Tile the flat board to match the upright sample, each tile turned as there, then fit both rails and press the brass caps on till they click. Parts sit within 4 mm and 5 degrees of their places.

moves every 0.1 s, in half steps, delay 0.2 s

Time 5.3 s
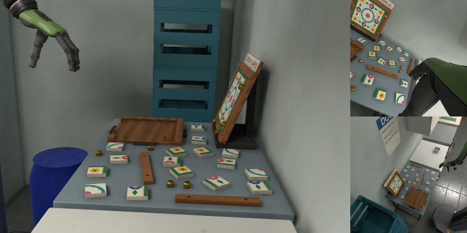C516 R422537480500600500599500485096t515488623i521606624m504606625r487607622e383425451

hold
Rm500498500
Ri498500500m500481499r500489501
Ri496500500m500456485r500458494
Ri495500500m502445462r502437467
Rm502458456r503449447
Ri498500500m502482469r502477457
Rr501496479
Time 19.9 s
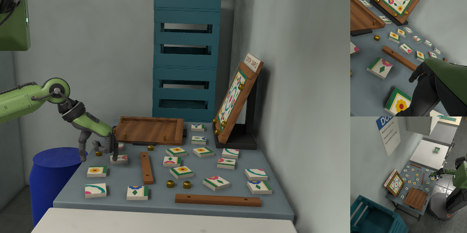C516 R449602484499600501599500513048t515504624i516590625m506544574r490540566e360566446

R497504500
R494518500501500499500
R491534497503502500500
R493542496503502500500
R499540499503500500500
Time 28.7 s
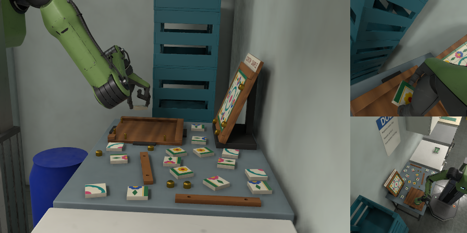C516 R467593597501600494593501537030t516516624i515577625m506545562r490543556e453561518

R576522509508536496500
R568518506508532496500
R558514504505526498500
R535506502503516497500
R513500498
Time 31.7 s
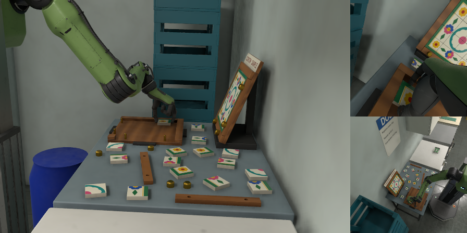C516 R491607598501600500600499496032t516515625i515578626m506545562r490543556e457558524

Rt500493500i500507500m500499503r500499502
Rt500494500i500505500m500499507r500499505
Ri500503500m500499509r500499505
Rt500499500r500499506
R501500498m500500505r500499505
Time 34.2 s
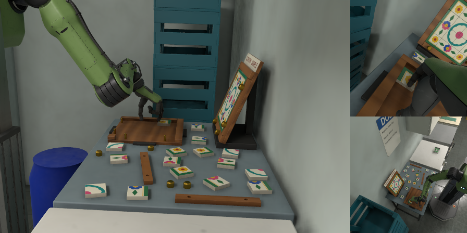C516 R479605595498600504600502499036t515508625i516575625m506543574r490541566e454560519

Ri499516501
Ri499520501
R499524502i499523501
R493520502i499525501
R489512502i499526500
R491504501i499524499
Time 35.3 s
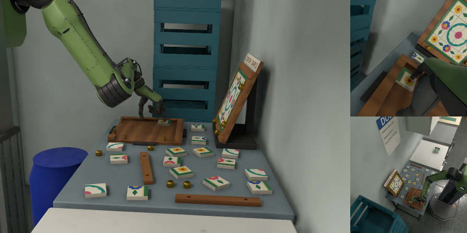C516 R478604595497600503600503498049t515508625i515601624m506543574r490541566e454560519

hold
hold
hold
R486494508497502503500
R476488514493504508500
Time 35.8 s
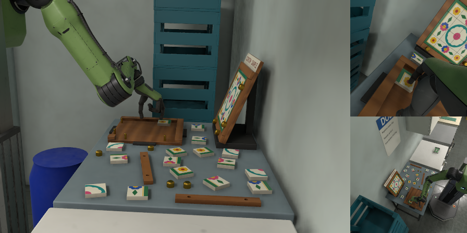C516 R478603595498600502600502498042t515508625i515586625m506543574r490541566e454560520

R472486518490504509500
R476490514492504510500
R485506507
R494522500
R501528496501498503500
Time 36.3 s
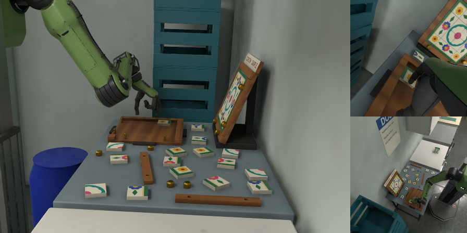C516 R473600598492600497600508495042t515508625i515585625m506543574r490541566e450562527

R503524499
R511516500500500500500
R519508501499502497500
R525502501497502497500
R527500501497502497500
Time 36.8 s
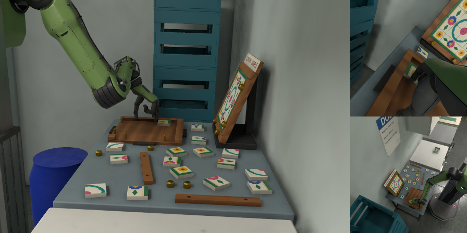C516 R473606598490599497599510495042t515508625i515585625m506543574r490541566e449563526

R525500501497502497500
R522500499497502497500
R515500499
R511500500498500499500
hold
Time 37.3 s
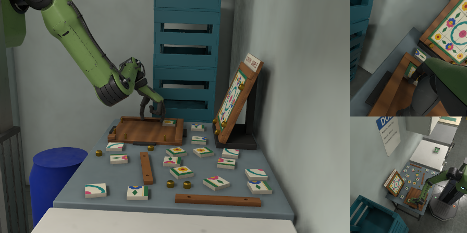C516 R479606598492600495599507493042t515508625i515585625m506543574r490541566e451562528

hold
R494496500
R485490499502500501500i500504500
R485482501
R489478500500500500500i499500500
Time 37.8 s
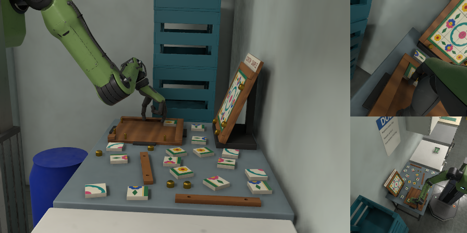C516 R480606598493600494600507493041t515508625i515584625m506543574r490541566e452561528

R497476501498500499500i500499500
R502480501496500499500i500499500
R501488503
R499494502
hold
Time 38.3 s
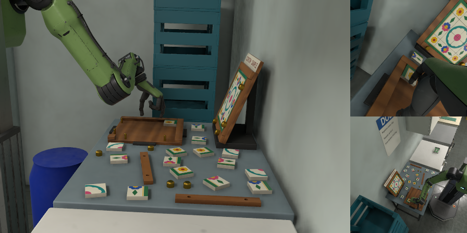C516 R478601598493600493600506493042t515508625i515586625m506543574r490541566e452561529

hold
hold
R500492500e500492500
R500478500e500476500
R500460500e500462500
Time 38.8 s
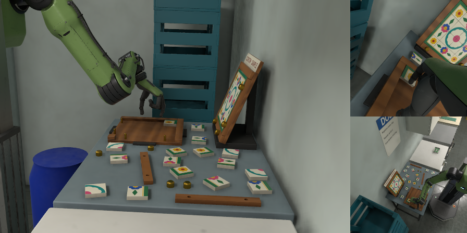C516 R478600598493600493600506493042t515508625i515586625m506543574r490541566e452561530

R500446500e502454501
R500444500e502452501
R500446500e502452501
R501454498e500454500
R501454498e500454500
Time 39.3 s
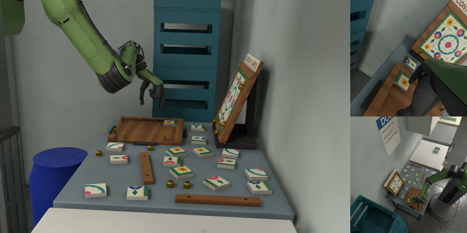C516 R478588598494600493600506493042t515508625i515586625m506543574r490541566e453552530

R501456498e500454500
R498462499e496456499
R498480499e497470497
hold
R500500500
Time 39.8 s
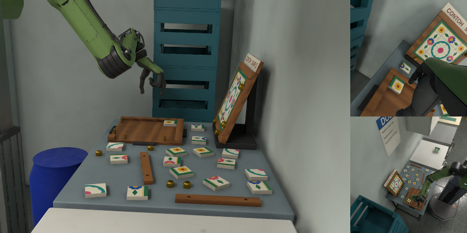C516 R478578598493600493600506493042t515508625i515586625m506543574r490541566e453540530

hold
hold
hold
B500500495
B500500482
R501500498 B500500463
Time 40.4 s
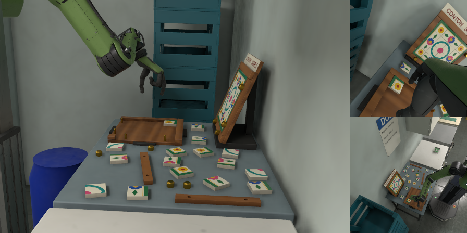C516 R478577598493600493600506493042t515508625i515586625m506543574r490541566e452538529

R501500496500502500500 B500500446
R501500496 B500500435
B500500431
B500500434
B500500443
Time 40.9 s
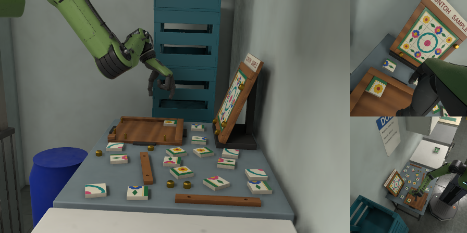C516 R489577581492600494597506478042t515508625i515586625m506543574r490541566e454538517

B500500458
B500500477
hold
R500498504
hold
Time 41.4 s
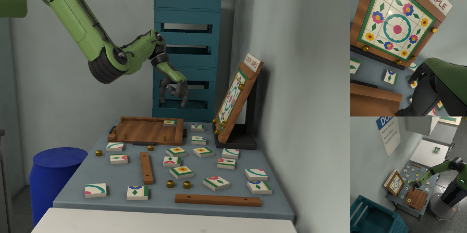C516 R500577557491600495592506462042t515508625i515586625m506543574r490541566e454538500

hold
hold
R500502496t500499500i500501500
R497516478500496496500t500495500i500505500
R496532456500490490500
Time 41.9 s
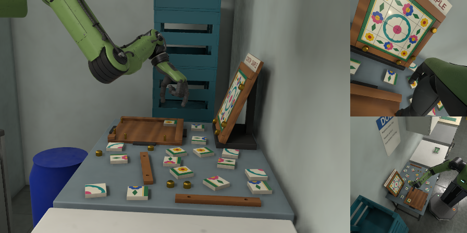C516 R500577557491600495592506462042t515508625i515586625m506543574r490541566e454538500

R495546432502486488500
R495552416503484486500
R494552408502482488500
R496548406504482490500
R496544404504482492500
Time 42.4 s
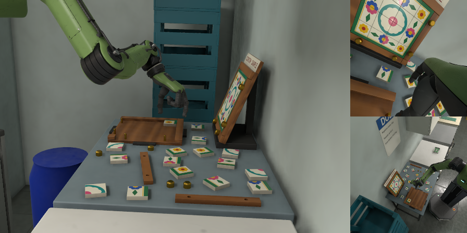C516 R499586545499600496595499470049t515503625i515590625m506543574r490541566e452535483

R498538402504482496500
R502534400504482498500
R504530400504482502500
R506522408502484506500
R507516424502486508500
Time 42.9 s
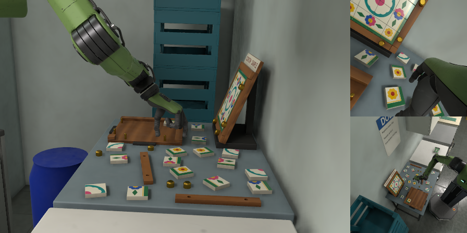C516 R499596520506600500599494486049t515503625i515590625m506543574r490541566e455517459

R504508456
hold
hold
hold
hold
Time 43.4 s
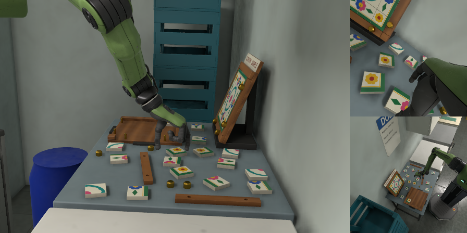C516 R501600505501600502600499495049t515503625i515590625m506543574r490541566e462501453

hold
R500500498
R502500498
hold
R500500500
hold
